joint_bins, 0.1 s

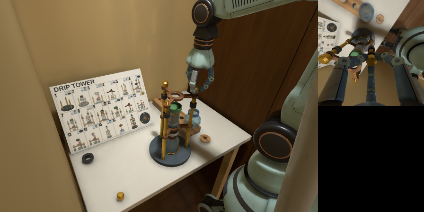R joints 9 -20 123 2 68 -168, 265 -39 327, 0 0 -100, -93 36 0, 20, tips 0 -16 146, 16 10 146, -16 10 146. Torso joints 217. Base. Camera 15 539 659, 48 -67 -56, -80 -60 4

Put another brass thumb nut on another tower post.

128 128 129 128 127 128 9 128 128 128 128 128 128 128 128 128 128 128 128 128
